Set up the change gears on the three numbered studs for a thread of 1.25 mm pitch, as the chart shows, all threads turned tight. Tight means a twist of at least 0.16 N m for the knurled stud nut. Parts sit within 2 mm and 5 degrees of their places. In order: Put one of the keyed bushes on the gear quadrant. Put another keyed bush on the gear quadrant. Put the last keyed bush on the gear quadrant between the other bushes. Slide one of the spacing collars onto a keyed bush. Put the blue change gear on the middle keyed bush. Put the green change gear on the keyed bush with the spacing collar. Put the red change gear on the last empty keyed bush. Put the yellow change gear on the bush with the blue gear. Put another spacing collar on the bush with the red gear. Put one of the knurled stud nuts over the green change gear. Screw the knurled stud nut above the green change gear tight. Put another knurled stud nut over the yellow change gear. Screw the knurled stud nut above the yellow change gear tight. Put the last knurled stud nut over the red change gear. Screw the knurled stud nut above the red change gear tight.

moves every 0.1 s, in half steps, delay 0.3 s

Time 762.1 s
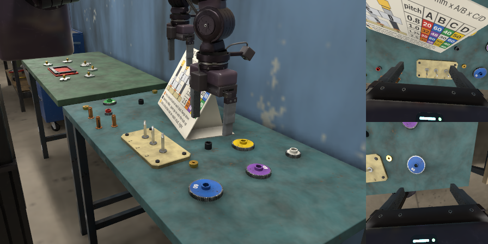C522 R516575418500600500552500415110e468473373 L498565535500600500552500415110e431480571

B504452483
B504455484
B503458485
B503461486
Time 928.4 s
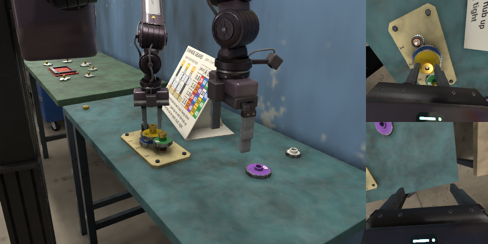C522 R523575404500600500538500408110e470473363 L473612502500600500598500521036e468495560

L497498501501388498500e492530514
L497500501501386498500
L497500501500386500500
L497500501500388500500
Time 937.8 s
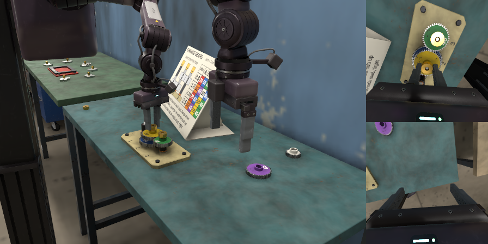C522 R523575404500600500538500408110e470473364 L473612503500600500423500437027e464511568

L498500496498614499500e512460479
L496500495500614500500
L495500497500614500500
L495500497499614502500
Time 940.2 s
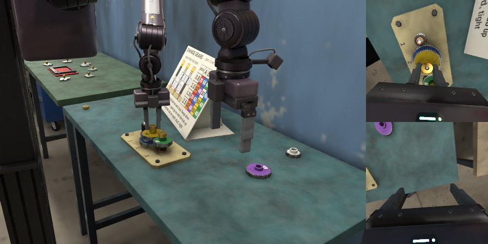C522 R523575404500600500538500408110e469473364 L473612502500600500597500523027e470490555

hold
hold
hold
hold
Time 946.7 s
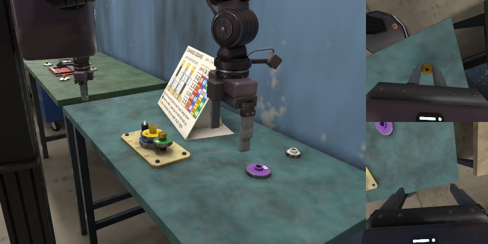C522 R522575404500600500538500408110e470473364 L389615597500600501491499600027e336502573

L610490466497434501500
L612498465498430499500
L611498464500428500500
L611498460500428500500
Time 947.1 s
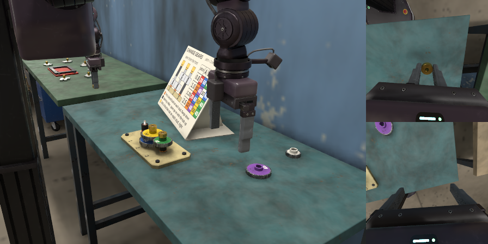C522 R522575404500600500538500408110e470473364 L407602590500600500455500589027e339503577

L609498459501430498500
L611498460501430498500
L611498460500428500500
L609498452498424499500
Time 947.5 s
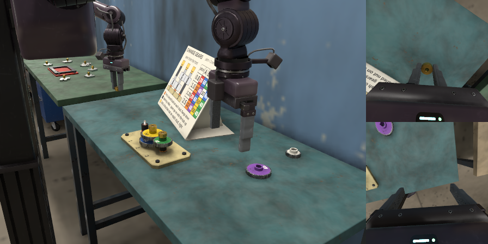C522 R523575404500600500538500408110e470473364 L432603582499600500415499553027e364503599

L599498441499422497500
L577498420501418498500
L551498400500416500500
L524498388498422499500e602514471
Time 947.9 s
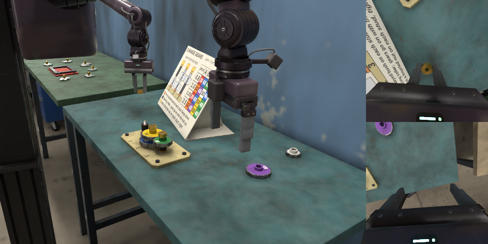C522 R523575404500600500538500408110e470473364 L457603572499600500400499499027e398499607

L503498383498426499500e592516467
L496498383500426500500e592526460
L493500384500428500500e595532448
L494500386500432500500e597520437
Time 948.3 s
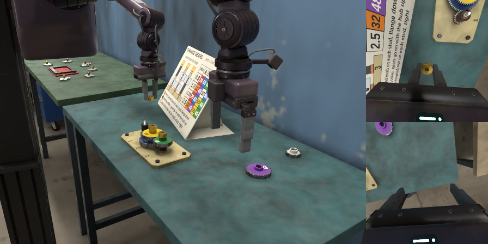C522 R523575404500600500538500408110e470473364 L467603549500600500418500442027e423502603

L493500395498438499500e594496426
L494510429498454499500e563498442
L495520462498474499500
L496514488498488499500
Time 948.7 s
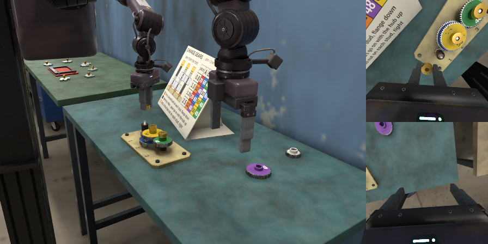C522 R523575404500600500538500408110e470473364 L466603523500600500459500409027e445507591

L496504500
hold
hold
hold
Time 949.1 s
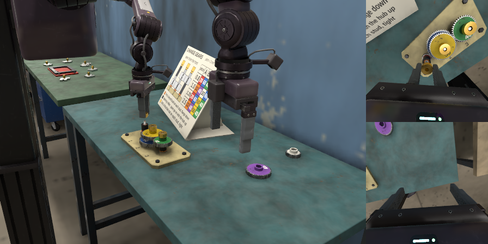C522 R523575404500600500538500408110e470472364 L465606515500600500476500403027e454508583

hold
hold
L499498502
hold
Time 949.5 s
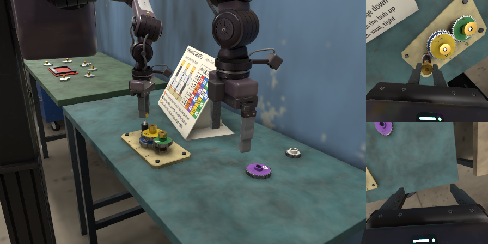C522 R523575404499600500538500408110e470473364 L465606515500600500476500403027e454508582

hold
L497500501
hold
L497502501500494500500
L497506501500484500500
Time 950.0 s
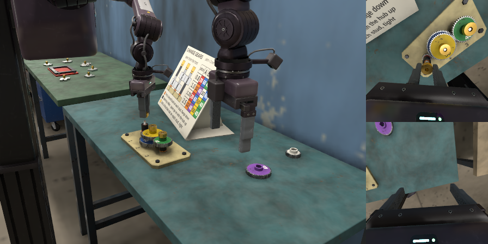C522 R523575404500600500538500408110e470473364 L465606515500600500476500403027e454508582

L497510501500478500500
L497514501500478500500
L497516501500484500500
L496518502500492500500
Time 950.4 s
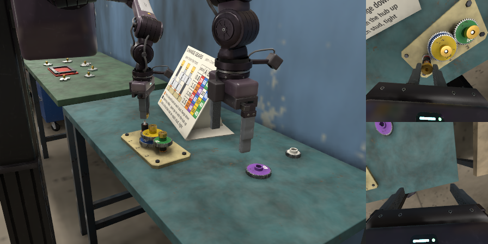C522 R523575404500600500538500408110e470473364 L466607515500600500484500401027e454509582

L497514501500524500500
L497506501500572500500e512482491
L497500498498602499500
L497500498500612500500
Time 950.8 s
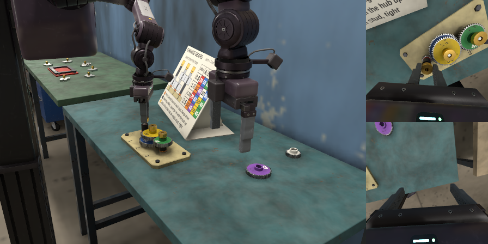C522 R523575404500600500538500408110e470472364 L465611515500600500491500400027e453512582

L498500499500614500500e516472486
L497500501500614500500
L497500501500612500500e517466484
L497500501500612500500
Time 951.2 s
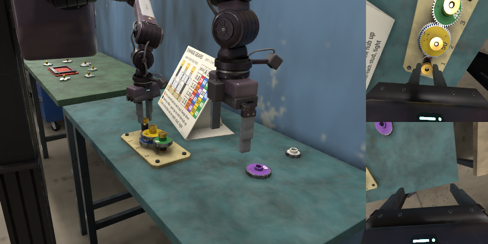C522 R523575404500600500538500408110e470473364 L465611515500600500424500435027e456508580

L497500501500614500500
L497500501500612500500e513472482
L497500501500612500500
L497500501500614500500e515464476
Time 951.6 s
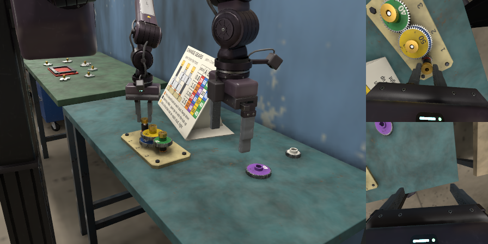C522 R523575404500600500538500408110e470472364 L465611515500600500401500517027e459501577

L497500501500614500500e508482486
L497500501500612500500e502492497
L499500502500612500500e500504500
L500500500500614500500e500506500
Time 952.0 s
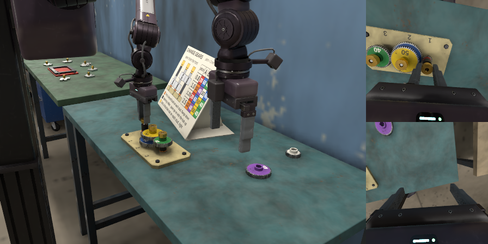C522 R523575404500600500538500408110e470473364 L465611515500600500450500586027e462494572

L500500500500614500500e501502498
L500500500498612499500e498504503
L500500500498612499500e499500502
L500500500500612500500e501502498
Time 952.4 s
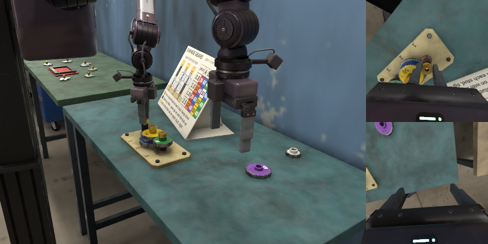C522 R523575404500600500538500408110e470473364 L465611515500600500534500594027e462494572

L500500500500614500500e501500498
L498500499498614499500e498504503
L498500499498612499500e500496500
L498500499500612500500e501502498
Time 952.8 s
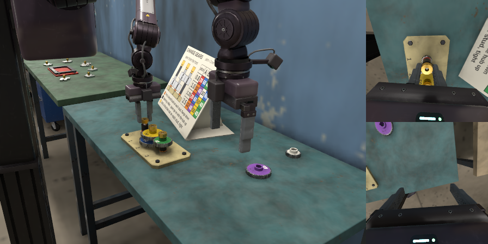C522 R523575404500600500538500408110e470473364 L465611516500600501594500535027e462494572

L498500499500588500500
L498500499500540500500
hold
L498500499497500501500
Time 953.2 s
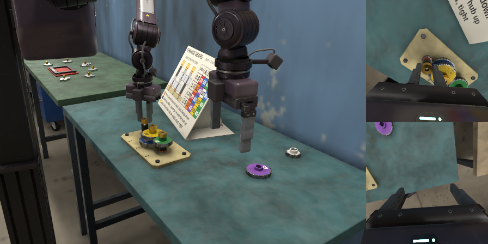C522 R523575404500600500538500408110e470473364 L465611516500600500588500453027e462493572

hold
L498500499500500500500
hold
hold
